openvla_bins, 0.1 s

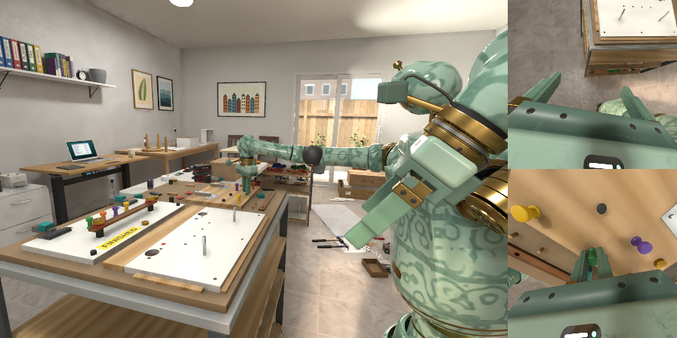R -34 96 1130, -2 97 23, -59 -19 79, 17. L 146 64 320, -52 73 45, 52 -15 84, 110. Base. Camera 376, 2 -98 -20

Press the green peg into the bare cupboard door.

129 120 120 128 121 127 0 128 128 128 128 128 128 255 128 128 128
